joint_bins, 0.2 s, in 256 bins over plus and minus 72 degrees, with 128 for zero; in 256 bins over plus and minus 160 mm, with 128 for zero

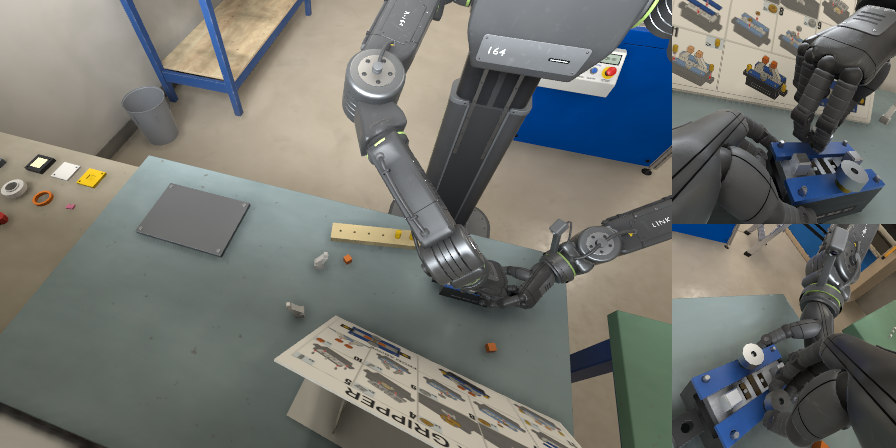R joints 78 15 -99 59 124 -65 -83, 536 -2 61, 1 -2 -100, -42 91 -2, 14, tips 12 26 104, 20 52 105, 5 53 105, -8 34 50, -18 34 45. L joints 52 44 -91 97 -19 -10 150, 511 35 30, 0 -85 -53, -100 0 0, 35, tips 13 -7 104, 12 -72 105, 5 -37 52, -8 -36 47, -18 -36 43. Torso joints 781. Base. Camera 855 -162 677, -52 -17 -84, -30 95 -1

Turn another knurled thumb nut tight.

136 137 114 150 116 160 175 1 127 122 130 129 130 129 129 131 129 128 129 127 128 128 127 128 128 128 128 128 128 128 63 128 128 128 128 128 128 128 128 128 128 128 128 128 128 128 129 128 128 128
